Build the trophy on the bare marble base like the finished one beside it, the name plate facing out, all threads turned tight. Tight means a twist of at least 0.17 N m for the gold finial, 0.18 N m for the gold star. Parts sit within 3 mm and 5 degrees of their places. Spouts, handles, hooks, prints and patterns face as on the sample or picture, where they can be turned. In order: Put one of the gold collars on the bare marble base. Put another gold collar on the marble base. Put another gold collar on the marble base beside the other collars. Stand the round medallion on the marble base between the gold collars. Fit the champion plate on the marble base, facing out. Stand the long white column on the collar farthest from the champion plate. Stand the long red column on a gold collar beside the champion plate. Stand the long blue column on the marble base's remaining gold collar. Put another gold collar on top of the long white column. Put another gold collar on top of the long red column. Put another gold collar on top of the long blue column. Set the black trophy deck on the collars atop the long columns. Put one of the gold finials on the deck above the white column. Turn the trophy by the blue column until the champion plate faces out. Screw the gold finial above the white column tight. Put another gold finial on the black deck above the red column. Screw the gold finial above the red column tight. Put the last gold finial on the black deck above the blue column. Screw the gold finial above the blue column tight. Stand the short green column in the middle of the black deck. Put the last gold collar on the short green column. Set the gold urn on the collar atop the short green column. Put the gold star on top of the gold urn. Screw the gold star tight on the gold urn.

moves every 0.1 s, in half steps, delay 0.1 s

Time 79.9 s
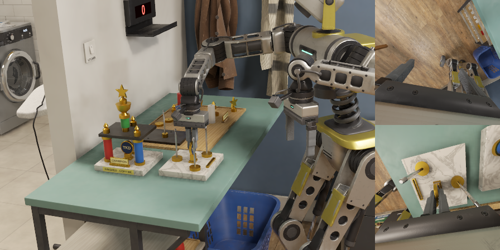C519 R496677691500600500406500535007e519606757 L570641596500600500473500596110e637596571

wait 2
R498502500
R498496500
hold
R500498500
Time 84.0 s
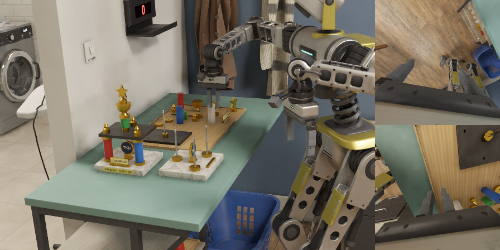C519 R519665769500600500407500537020e568599821 L570641596500600500473500596110e637596571

R530514606
R531514608e587500513
R532518603500502500500e577502507
R526530588e556498504
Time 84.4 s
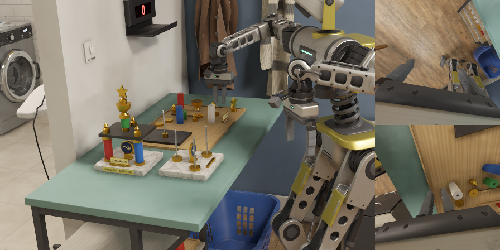C519 R526669793500600500407500537020e588598826 L570641596500600500473500596110e637596571

R520540569e531496501
R511544540502500500500e509500502
R504542516
R500532502
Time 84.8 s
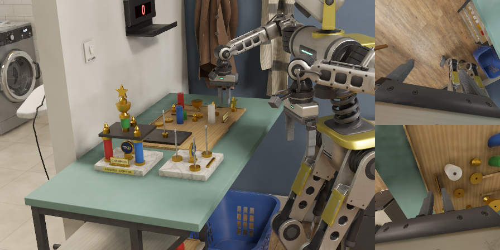C519 R530676808500600500408500538020e596598826 L570641596500600500473500596110e637596571

R500522500
R500512500
hold
hold
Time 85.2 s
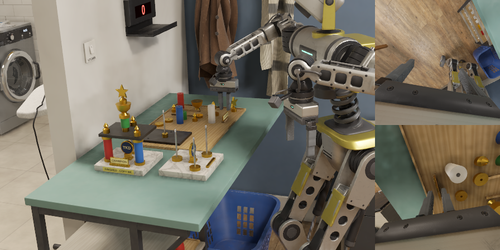C519 R531682808500600500408500538020e594598826 L570641596500600500473500596110e637596571

hold
R500514500
R500528500500498500500
R500534502
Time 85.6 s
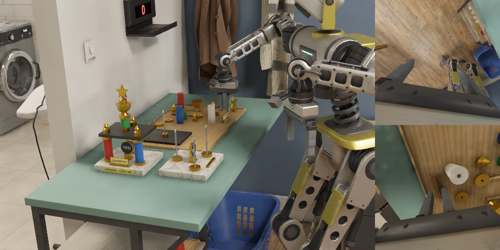C519 R530684808500600500408500538020e594598826 L570641596500600500473500596110e637596571

R498530500
R500522500
R500514500
R502508500
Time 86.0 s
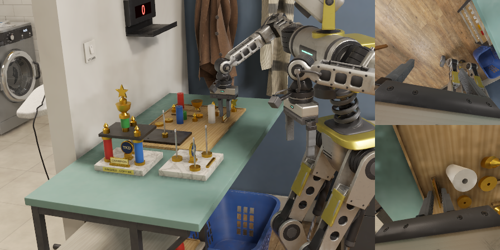C519 R530690808500600500407500537020e590598826 L570641596500600500473500596110e637596571

hold
hold
R498500500500498502480
hold
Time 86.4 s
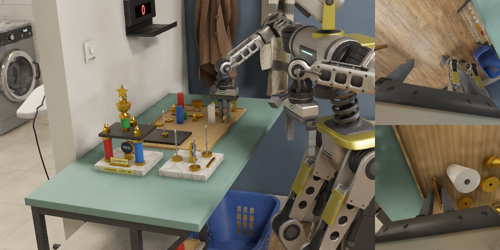C519 R530690808500600500407500537020e590598826 L570641596500600500473500596110e637596571

R500500500500500500500
hold
hold
hold
R500472498
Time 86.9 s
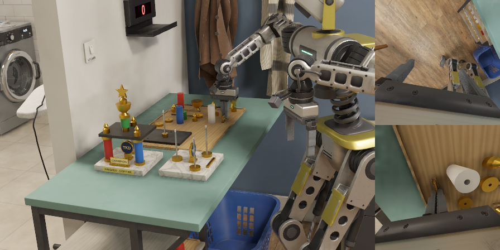C519 R530690808500600500407500537002e590598826 L570641596500600500473500596110e637596571

R500446490e527500502
R500444457e516504500
R501458422e490504500
R498478402e465504498
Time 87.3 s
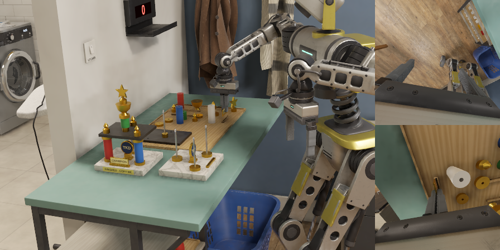C519 R530682804499600500407499537002e593598826 L570641596500600500473500596110e637596571

R498492392
R499498389
R499498389
R499496389
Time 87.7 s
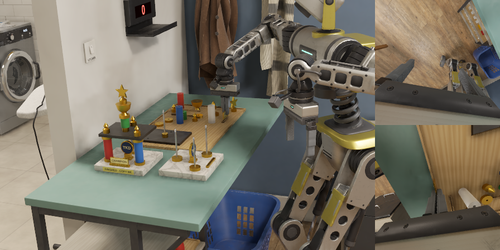C519 R530679782500600501407499537002e582599825 L570641596500600500473500596110e637596571

R500496391
R498498392
R495498390
R493498391e393506434
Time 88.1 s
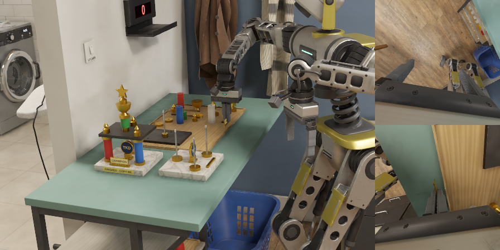C519 R530678758500600501407500537002e561601819 L570641596500600500473500596110e637596571

R491498391
R485496391498498500500
R483496391
R477496392
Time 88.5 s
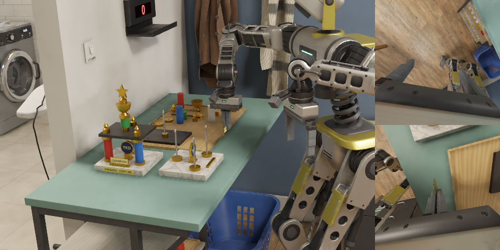C519 R528677734500600500407500536002e539603802 L570641596500600500473500596110e637596571

R473496393500500500500
R470498396e448504397
R466498397e458502399
R460496398e468500405
